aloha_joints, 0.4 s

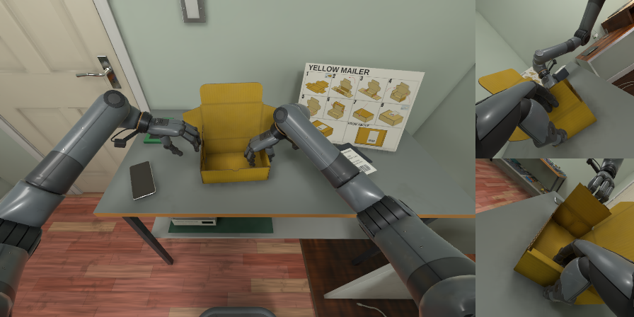R joints 43 27 -30 81 72 -83 -52, 611 -82 20, 2 -5 -100, 2 100 -5, 36, tips 16 18 124, 26 70 124, 6 72 124, -14 67 121. L joints 34 50 -18 92 108 -76 -58, 580 167 114, 3 -37 -93, -9 92 -37, 46, tips 17 -16 124, 26 -78 125, 6 -78 124, -15 -79 121. Torso joints 619. Base. Head 0 47. Camera 127 1 554, 68 0 -73, 0 -100 0
[0.591, 0.871, -0.319, 1.612, 1.887, -1.324, -1.004, 0.48, 0.017, -0.016, 0.124, 0.026, -0.078, 0.125, 0.006, -0.078, 0.124, -0.015, -0.079, 0.121, 0.757, 0.477, -0.517, 1.410, 1.254, -1.450, -0.915, 0.38, 0.016, 0.018, 0.124, 0.026, 0.070, 0.124, 0.006, 0.072, 0.124, -0.014, 0.067, 0.121, 0.619, 0.000, 0.000, 0.000, 0.000, 0.820]

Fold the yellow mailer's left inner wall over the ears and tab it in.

[0.601, 0.824, -0.338, 1.619, 1.868, -1.283, -0.992, 0.49, 0.017, -0.015, 0.124, 0.027, -0.079, 0.124, 0.006, -0.079, 0.124, -0.016, -0.079, 0.121, 0.752, 0.473, -0.531, 1.394, 1.240, -1.439, -0.926, 0.36, 0.016, 0.021, 0.124, 0.026, 0.072, 0.125, 0.006, 0.072, 0.125, -0.014, 0.067, 0.121, 0.619, 0.000, 0.000, 0.000, -0.001, 0.820]
